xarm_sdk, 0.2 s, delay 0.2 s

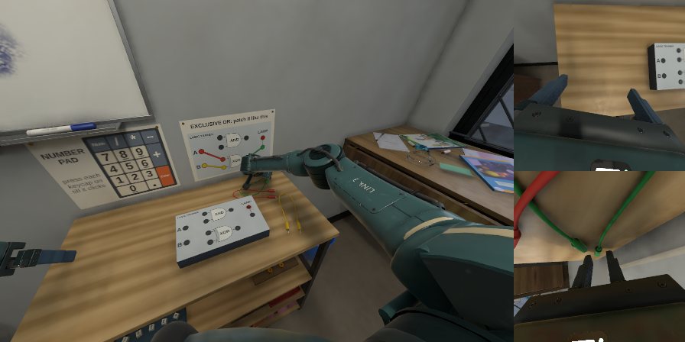R 701 -331 806, 48 -58 -66, 77 63 0, 26. L 431 296 960, 48 -13 -87, -27 -96 0, 110. Base. Camera 110 -34 1290, 75 -32 -58, -39 -92 0
right.set_servo_cartesian([701.2, -331.4, 806.0, 179.7, 48.6, 129.1])
right.set_gripper_position(198)
left.set_servo_cartesian([431.2, 296.4, 960.2, -179.8, -29.7, -15.6])
left.set_gripper_position(850)
base.move(0.0, 0.0, 0.0)

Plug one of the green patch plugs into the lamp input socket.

right.set_servo_cartesian([701.5, -331.4, 795.1, 179.6, 48.7, 129.1])
left.set_servo_cartesian([431.1, 296.3, 960.3, -179.8, -29.7, -15.6])
base.move(-0.1, 0.0, 0.0)
